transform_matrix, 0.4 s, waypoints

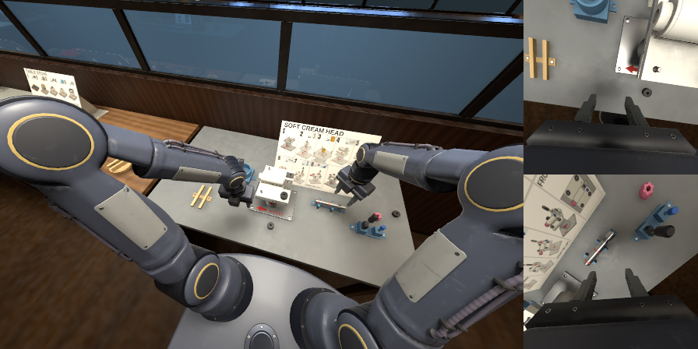R 454 -181 168, 0 0 -100, -68 -73 0, 52. L 327 189 154, 12 2 -99, 7 -100 -1, 52. Base. Camera 44 22 743, 58 17 -79, 28 -96 0
right matrix: 0.735 -0.678 -0.004 0.454 -0.678 -0.735 0.005 -0.181 -0.006 -0.001 -1.000 0.168; gripper: 0.052
left matrix: 0.990 0.070 0.124 0.327 0.068 -0.998 0.016 0.189 0.125 -0.007 -0.992 0.154; gripper: 0.052
base: 0.000 0.000 0.000

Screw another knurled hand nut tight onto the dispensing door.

right matrix: 0.999 0.046 0.001 0.482 0.046 -0.999 0.002 -0.284 0.001 -0.002 -1.000 0.140
left matrix: 0.984 -0.015 0.178 0.318 -0.014 -1.000 -0.007 0.103 0.178 0.004 -0.984 0.097
